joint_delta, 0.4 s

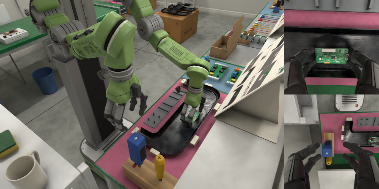R joints 12 -13 81 46 117 151 15, 497 -288 1058, 0 0 -100, -1 100 0, 60, tips 18 -38 147, 18 38 147, -18 38 147, -18 -38 147. L joints -16 26 5 48 151 95 77, 551 65 797, 0 0 -100, -1 100 0, 86, tips 18 51 147, 18 -51 146, -18 -51 146, -18 51 147. Torso joints 828. Base. Camera 798 -567 1477, -50 58 -64, 79 61 -7

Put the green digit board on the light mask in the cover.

R500499501500500500500501i500500500m500500500r500500500 L500487515518488526489507t500503500i500496500m500496500r500503500 B500500500
